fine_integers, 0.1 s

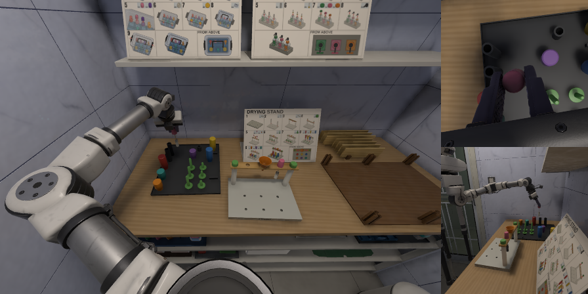R 866 220 232, 48 7 -88, 14 -99 0, 24. Base. Camera 255 -1 638, 76 -1 -65, -1 -100 0
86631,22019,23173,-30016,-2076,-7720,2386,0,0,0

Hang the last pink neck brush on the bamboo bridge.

82916,18064,23683,-30156,-1680,-7476,1584,3,-1,0
